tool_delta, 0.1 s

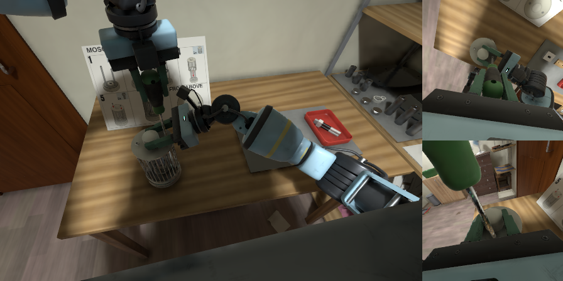R -158 392 314, -94 31 -17, -18 1 98, 40. L -117 248 320, -2 100 2, 91 1 41, 32. Base. Head -12 52. Camera 1338, 0 79 61, 100 0 0

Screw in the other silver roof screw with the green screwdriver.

R499500500500500500461 L500499504498499556468 B500500500
